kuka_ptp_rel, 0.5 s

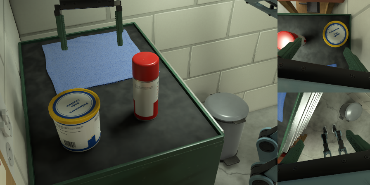R joints 138 6 -88 83 -64 97 -101, 431 36 225, 0 0 -100, 0 -100 0, 110. L joints -27 145 34 52 111 -104 -61, 536 528 230, -22 35 -91, 85 52 -1, 110. Torso joints 450. Camera 186 1011 555, 35 -70 -62, -90 -43 -2

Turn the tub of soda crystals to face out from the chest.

R: PTP_REL {A1 0.18, A2 0.08, A3 0.11, A4 0.09, A5 0.06, A6 0.08, A7 0.06}
L: PTP_REL {A1 -13.80, A2 1.80, A3 7.36, A4 -7.78, A5 -13.33, A6 3.37, A7 -5.47}
